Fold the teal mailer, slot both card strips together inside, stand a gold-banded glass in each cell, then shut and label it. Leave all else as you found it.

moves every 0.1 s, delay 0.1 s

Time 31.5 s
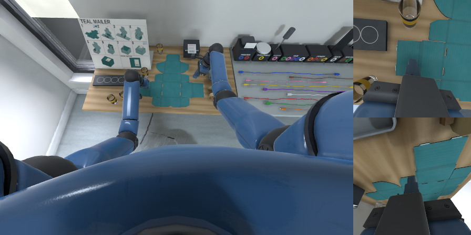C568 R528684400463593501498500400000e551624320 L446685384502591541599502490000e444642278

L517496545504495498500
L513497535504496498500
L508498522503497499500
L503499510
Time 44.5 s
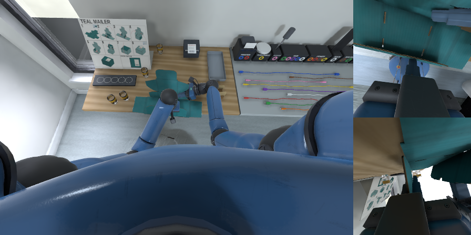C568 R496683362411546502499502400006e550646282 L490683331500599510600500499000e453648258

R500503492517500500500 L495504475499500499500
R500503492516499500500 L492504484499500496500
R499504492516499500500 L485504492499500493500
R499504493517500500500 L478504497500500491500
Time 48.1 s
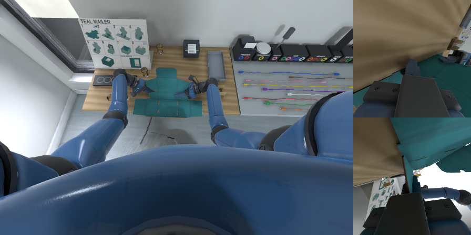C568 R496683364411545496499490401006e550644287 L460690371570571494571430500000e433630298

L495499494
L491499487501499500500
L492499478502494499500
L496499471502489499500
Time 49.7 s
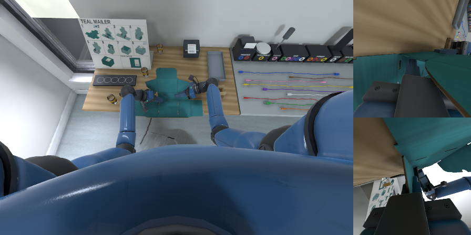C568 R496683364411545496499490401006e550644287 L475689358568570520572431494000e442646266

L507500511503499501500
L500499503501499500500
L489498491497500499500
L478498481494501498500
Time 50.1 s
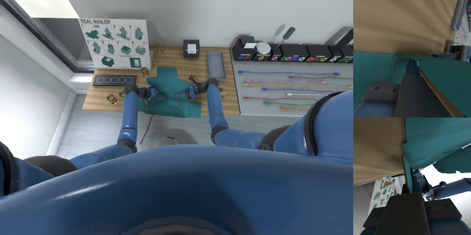C568 R496683364411545498498491400006e550645286 L477689361567571521573432493000e442645269

L473499480492502498500
L471499484492503500500
L465498485494505503500
L460497484497506506500
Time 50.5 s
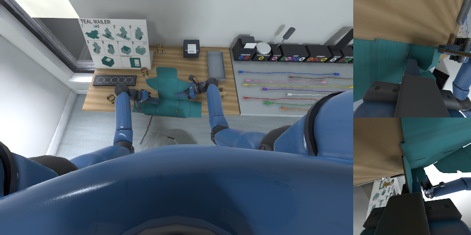C568 R496683364411545496499490400006e550644287 L465688353569572510572431497000e440646268

L467496486498506507500
L479497490499504505500
L489498495500502503500
hold
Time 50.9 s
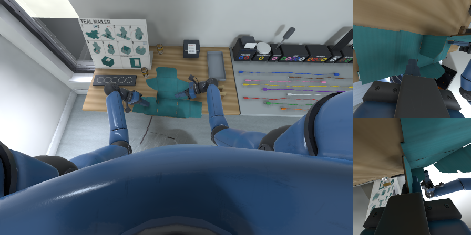C568 R496683364411545496499490400006e550644287 L453687347563577504577437494000e437645268

hold
hold
L490501487501499501500
L480502474502498501500
L482502470502498501500
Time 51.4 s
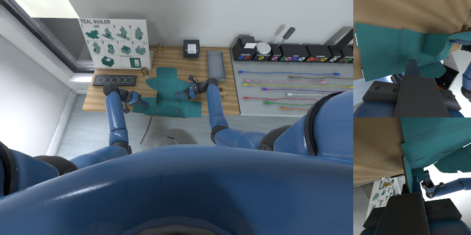C568 R496683363411545496499490401006e550644287 L450687345562578505578438493000e437646266

L489501472502498500500
L494502469502498499500
L497502467502498498500
L501502475502499498500
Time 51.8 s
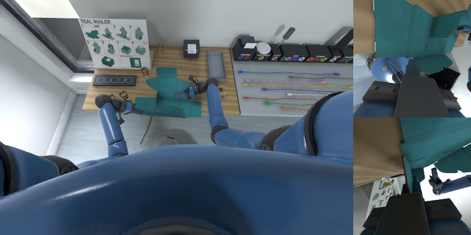C568 R496683364411545496499490401006e550644287 L445688331562578510578438494000e440649252

L505502486501499499500
L510502493500499498500
L516503497500500497500
L528505502501500495500
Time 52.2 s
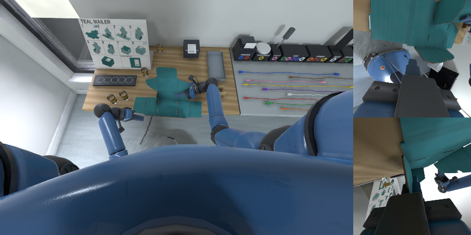C568 R496683364411545496499490400006e550644287 L447689324564576512577436494000e443650244

L536507506501499494500
L519505510500499496500
L498501514500500498500
L491499518499502499500
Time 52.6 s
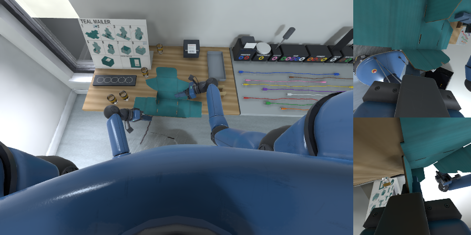C568 R496683364411545496499490400006e550644287 L458691326569571513572431494000e444650243

L492499520498504500500
L496498520497504500500
L500497518497503500500
L506496512498499500500
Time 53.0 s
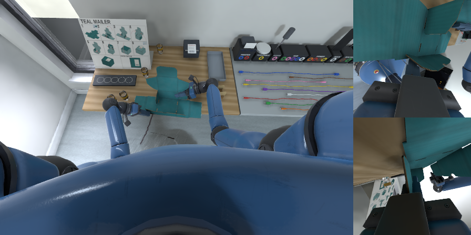C568 R496683364411545497498490401006e550645286 L455691334570571508571430493000e440649254

L512496504498494500500
L521495498497491499500
L527493495497490499500
L524494497497494499500
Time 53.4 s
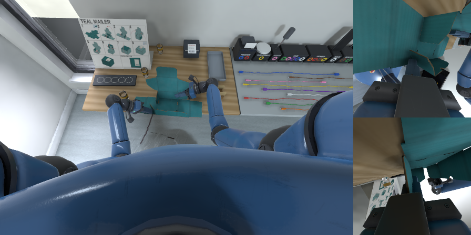C568 R496683364411545496499490401006e550644287 L460689336570571510571430500000e441649254

L519495500498499499500
L519496501497502499500
L522498500496504499500
L524500497497504499500
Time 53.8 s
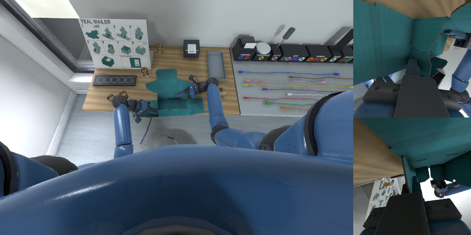C568 R497683364411546496499491400007e550644287 L469686335570571509571430506000e442649252

L524502494498503499500
L523504491497502499500
L519507488497503499500
L509506491498502499500
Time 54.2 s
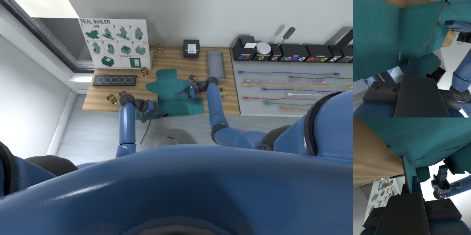C568 R496683364411546495500490401007e550644287 L478687332570571501571430506000e443649252

L500502499
L489497509502497500500
L478494516505495500500
L472494512506494499500
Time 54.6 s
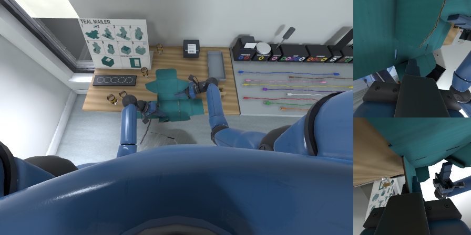C568 R496683364411546496500490401006e550644287 L479688331571571501571430506000e443649251

L470497505505494498500
L469500495504493495500
L468501489503491490500
L467502485503490487500
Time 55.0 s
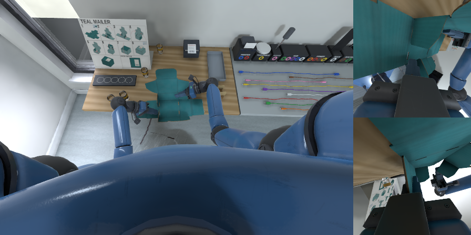C568 R496683364411546496499490401006e550644287 L466687333573567513567426508000e442649248

L466502483503490486500
L466503482503490486500
L466503482503491486500
L469503484502492486500
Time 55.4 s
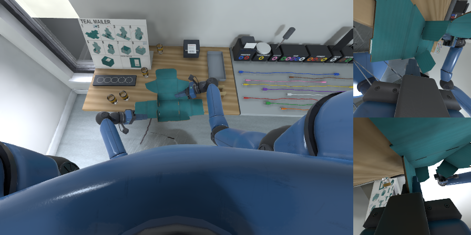C568 R496683364411546496499490401006e550644287 L451687326582550528548413513000e444650242

L475505487502493488500
L483509492503494491500
L490514495503495492500
L495524498504495490500
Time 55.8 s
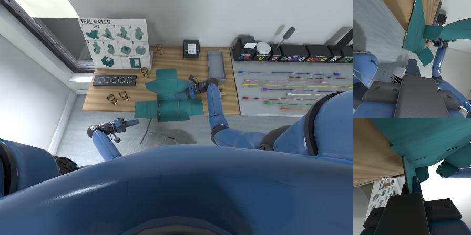C568 R496683364411546496499490401006e550644287 L439690320586532540530405513000e444650242

L499532500505494489500
L500522501503496493500
hold
hold
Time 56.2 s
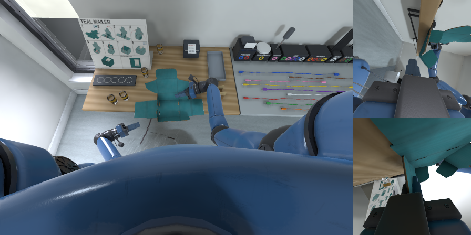C568 R496683363411546496499490401006e550644287 L438700319586517548515401508000e439649246

hold
L499500517500501500500
L497500532500502500500
L496497528
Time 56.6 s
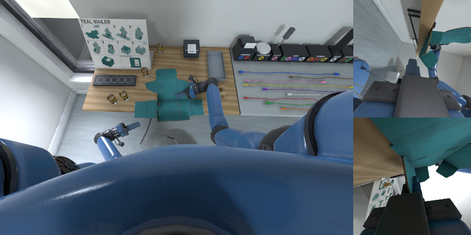C568 R496683364411546496499490400006e550644287 L438700323586517547515401508000e437649248

L498493516
L500483508
L502474504500499499506
L504474503501496499500
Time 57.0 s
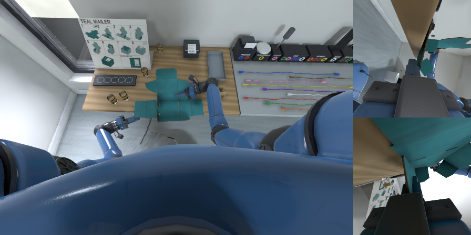C568 R496683363411546496499490401006e550644287 L437697331587517546515402508000e434648252

R499502499500501500500 L506478504501494498508
R499502498500504500500 L505481508501495498500
R500502496500507500500 L503482512501498498514
R501502495499508500500 L505484513501498498500
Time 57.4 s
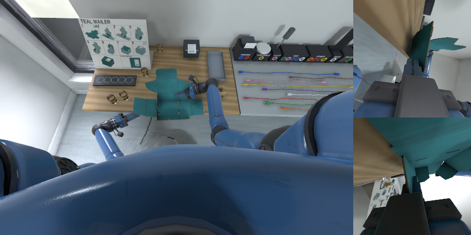C568 R496683363411545499497490401006e550645285 L439686333584515552513401508006e440649247

R502502495499509500500 L507487514501496499512
R502502494500509500500 L510489513501495499500
R502502494500510500500 L511488513501494498513
R502502493499511500500 L513490513501492498500
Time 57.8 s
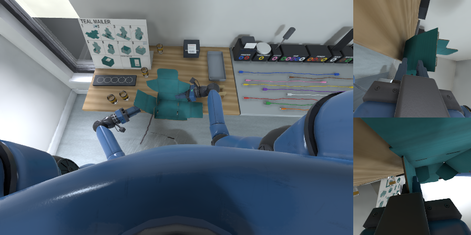C568 R497683362411545510484490402006e551647276 L442680339582513556511401507027e441649246

R502502492500512500500 L515492513501491499509
R501502491500513500500 L516495512501490499500
R501502492499513500500 L515496510502489499506
R500502491499512500500 L515497508502488499500
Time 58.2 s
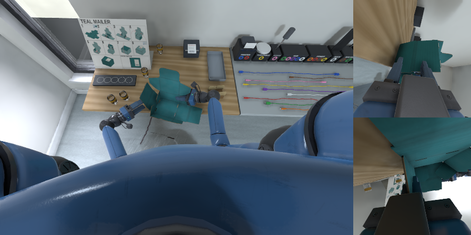C568 R498683359415545526466490406006e551649264 L448677345574510567507401507049e445650240

R499502491501512500500 L514497507501488499500
R499502489504513498500 L513497506501488499500
R498502487506514496500 L512497504501488500500
R498502491505509496500 L507499502500492500500
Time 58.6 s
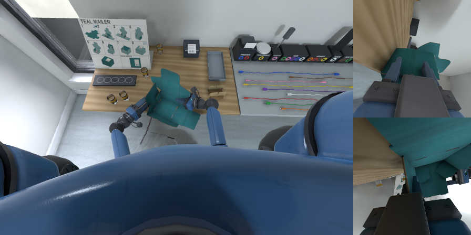C568 R498683355422545543449493414006e551649251 L454675348560508579505400506055e449649231

L502500500
hold
hold
hold
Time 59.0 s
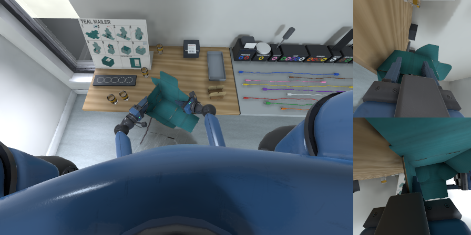C568 R498683353427546551442499418006e553649245 L456675349554508584504400506055e449648227

hold
L504500501505499506500
L507499503510499512500
L509499504511499515500
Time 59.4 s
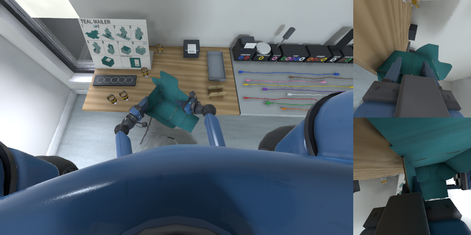C568 R498683353427546551442499418006e553649245 L457675349554507584508400503055e449648227

L510500505510499515500
L513501508509500515500
L517502512508501516500
R496502499 L519503513507501517500
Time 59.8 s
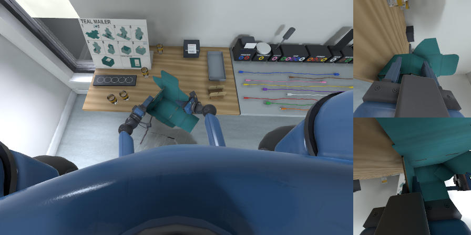C568 R499683354428545552441499419006e553649245 L460674352551505586530405488055e448648227

L518503513507502517500
L516503511507502516500
L515503508507502516500
L513504505505502516500
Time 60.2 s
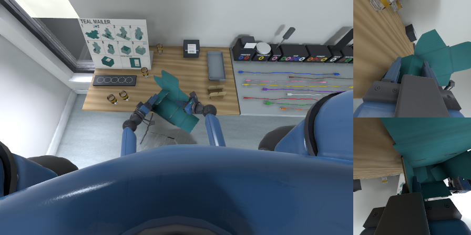C568 R499683353428546552441500419007e553649244 L465675356551509586553419477056e446649230

L510504503504502516500
L509504501503502517500
L507505500502502517500
L506505499501503517500
